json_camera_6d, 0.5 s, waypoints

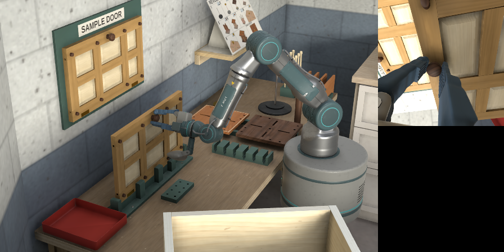R -135 -18 2385, -88 -18 43, -18 98 4, 28. Base. Camera 1310, 0 -90 -43
{"arm": {"position": [-0.135, -0.018, 2.385], "rotation": [0.429, 0.043, 0.902, -0.183, 0.982, 0.041], "gripper": 0.028}, "base": [0.000, 0.000, 0.000]}

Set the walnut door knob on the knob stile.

{"arm": {"position": [-0.139, -0.026, 2.374], "rotation": [0.004, 0.899, 0.438, -0.460, 0.391, -0.798], "gripper": 0.022}, "base": [0.000, 0.000, 0.000]}
